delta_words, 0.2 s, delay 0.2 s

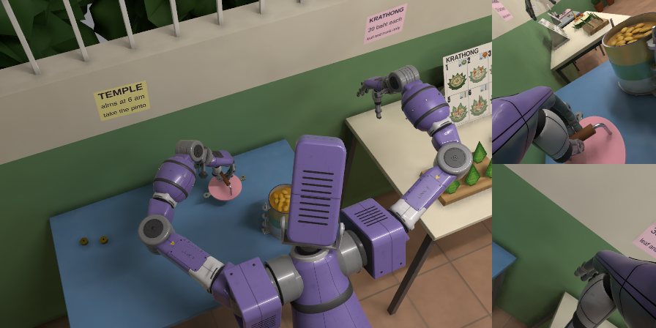R 397 1207 1205, 0 100 0, -40 0 92, 96, tips 15 -12 123, 21 106 124, 4 106 125, -13 107 122. L -107 1372 1025, -1 100 0, -86 0 -52, 10, tips 15 -34 124, 23 -59 125, 8 -59 125, -10 -42 56. Base. Camera 1502, -2 79 62, 100 2 0

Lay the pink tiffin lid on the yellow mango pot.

R right 0t500500500i500500500r500500500 L right 53 up 83 near 29 cw 2 close 10t503472488i498514495m498514493r500499499 B500500500
